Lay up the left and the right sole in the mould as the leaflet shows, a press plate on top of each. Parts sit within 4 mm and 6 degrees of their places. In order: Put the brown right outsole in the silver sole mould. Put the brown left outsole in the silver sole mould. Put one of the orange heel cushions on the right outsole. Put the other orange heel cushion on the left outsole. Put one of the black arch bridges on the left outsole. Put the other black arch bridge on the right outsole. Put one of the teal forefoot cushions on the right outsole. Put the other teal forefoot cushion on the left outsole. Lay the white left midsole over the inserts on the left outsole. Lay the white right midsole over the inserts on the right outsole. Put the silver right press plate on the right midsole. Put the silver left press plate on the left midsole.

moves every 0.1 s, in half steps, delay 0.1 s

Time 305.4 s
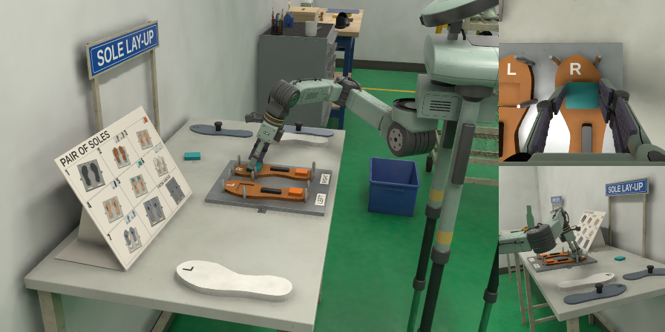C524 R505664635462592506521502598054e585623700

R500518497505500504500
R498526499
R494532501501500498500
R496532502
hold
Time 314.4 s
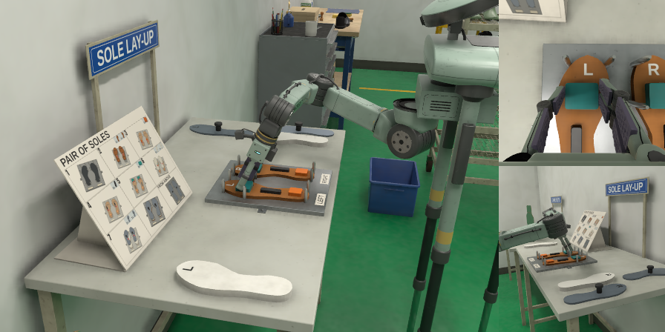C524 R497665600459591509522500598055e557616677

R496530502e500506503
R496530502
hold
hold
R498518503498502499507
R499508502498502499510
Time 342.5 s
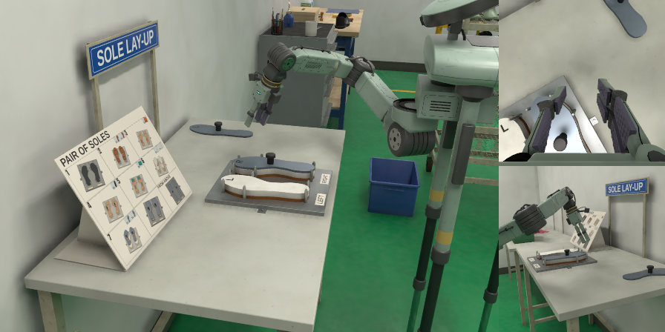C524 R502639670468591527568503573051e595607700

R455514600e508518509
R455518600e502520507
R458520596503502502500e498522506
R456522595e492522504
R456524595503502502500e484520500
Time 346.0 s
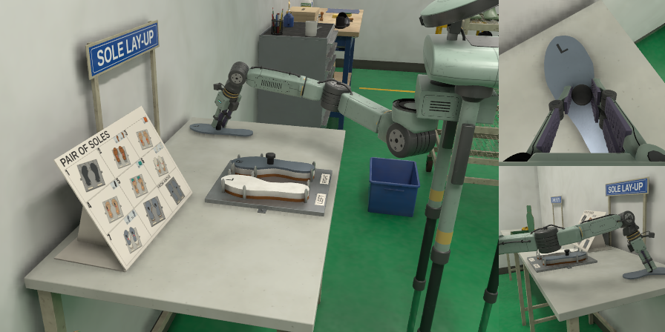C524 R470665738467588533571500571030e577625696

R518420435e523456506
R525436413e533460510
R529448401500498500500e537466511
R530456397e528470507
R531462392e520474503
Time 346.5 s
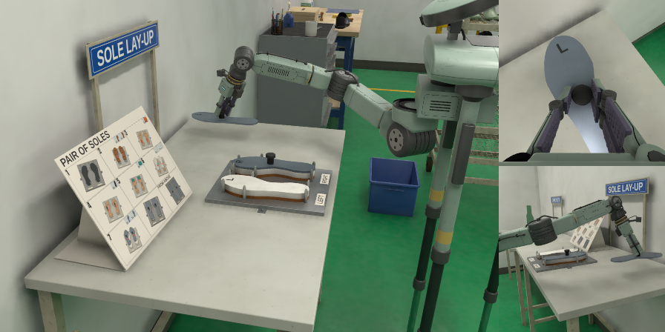C524 R476648718466588534570500571030e585615698

R531466395e516474500
R531468392498498499500e508474496
R531474392e505474494
R531478392e499476492
R532482391e493480489
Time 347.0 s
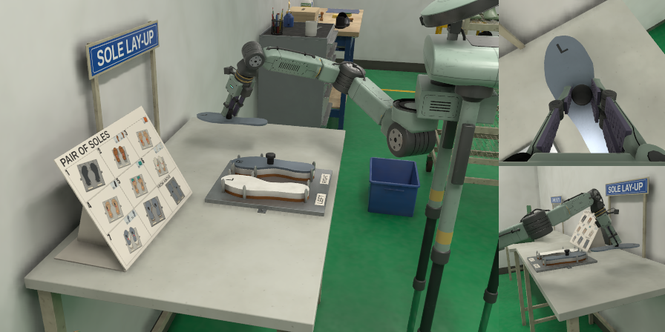C524 R484640690466588533570500572030e587608697

R532486388500498500500e490480487
R531490389e484482485
R532496388e479480481
R532498388e474480477
R531502389498498499500e468484475
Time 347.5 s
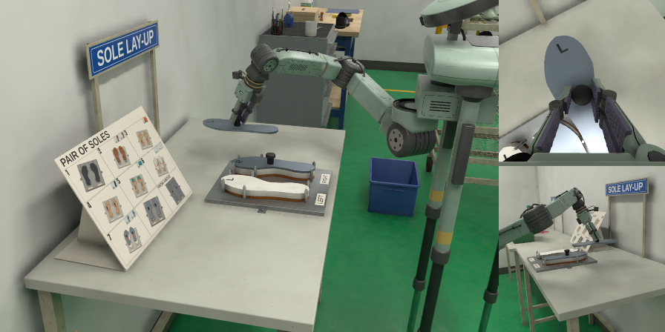C524 R492637661466588533569500572030e583603693

R532506388e462484470
R532512391e460484466
R532514391500498500500e457484461
R532518388e450488456
R529520391e449488452
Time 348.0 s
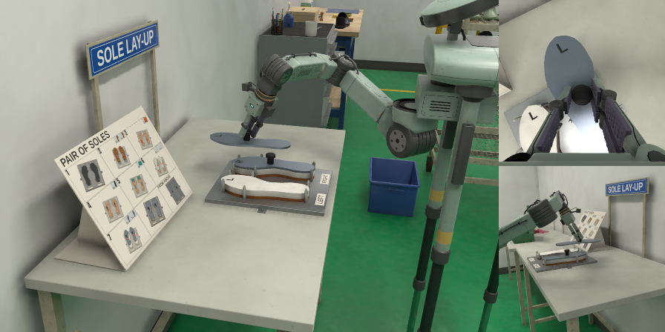C524 R500640632465588533568500573030e572599683

R531526392e446490445
R531528392e447490441
R529528401500498500500e450494441
R526526411e454498441
R519522434e466500456
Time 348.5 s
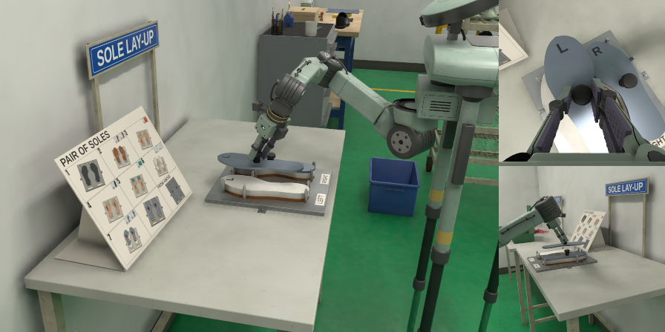C524 R508648605465588533568499573030e558597668

R513514457e479500471
R506504482
hold
hold
R500506500
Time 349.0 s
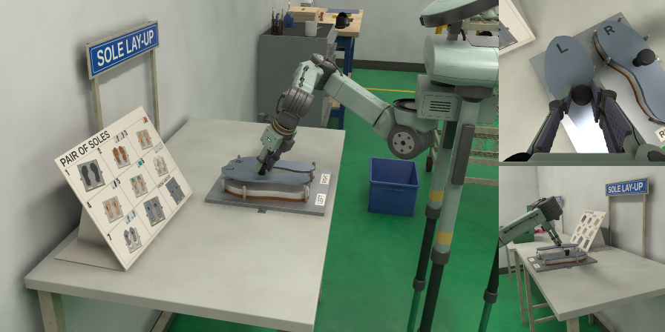C524 R510651597465588532568500574030e556597664

R500516500
R500524500500498500500
R500526500
R500522500
R500516500
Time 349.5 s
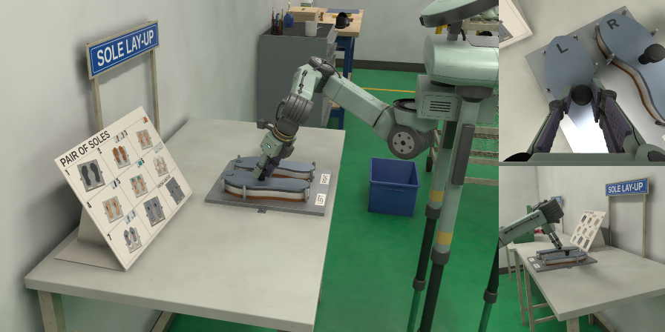C524 R510657597465588532567500574030e554600665

R502508501
hold
hold
R500502500500500497514
hold
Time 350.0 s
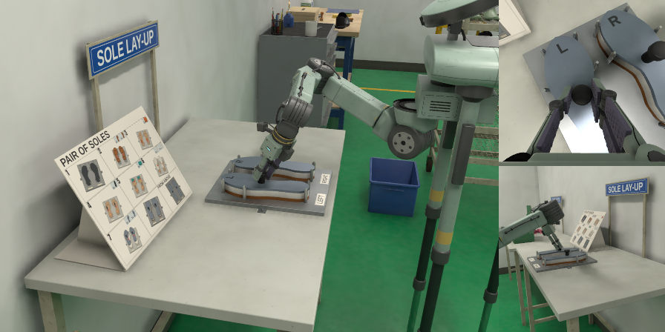C524 R510658597465588532567500574030e554601665

R501500498
R501496498
R500486500
R500476500e507484498
R500456500499500502500e511476499
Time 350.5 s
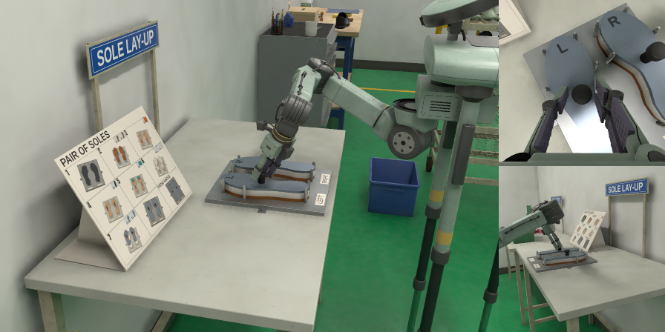C524 R510655597466588532567499574044e555600665

R500436500496500502500e516474502
R504420501490498503500e523478513
R507414501483496502540e527484524
R507418501478496503540e528492529
R507430501478496503540
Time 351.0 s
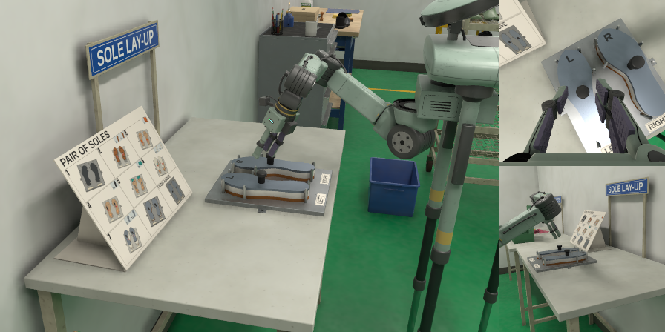C524 R512635597463591521565509575051e561595669

R504450501483496502539
R503470500490498503500
R501488498
hold
R500500500500500500500
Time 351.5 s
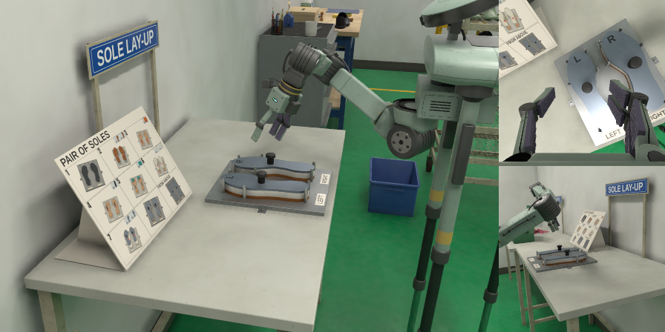C524 R512627597462591512564517575090e563595672

hold
hold
hold
hold
hold
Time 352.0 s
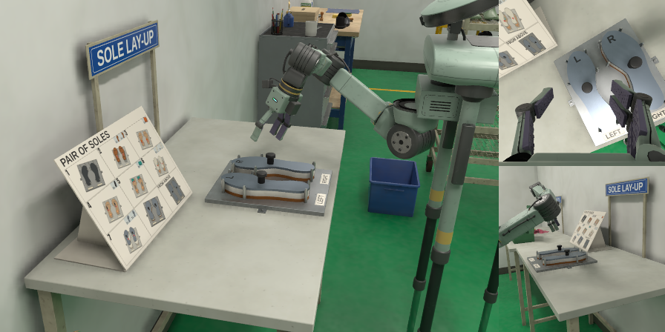C524 R512627597462591512564517575090e563595672

hold
hold
hold
hold
hold
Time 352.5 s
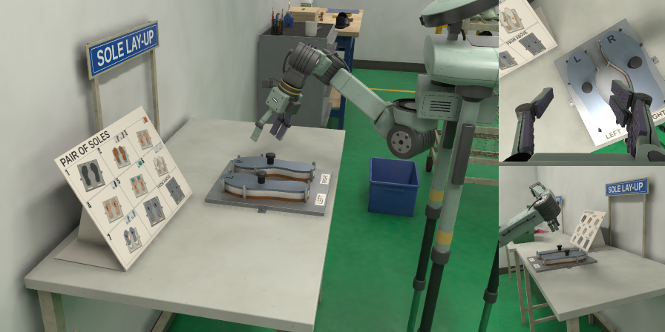C524 R512627597462591512564517575090e563595672

done
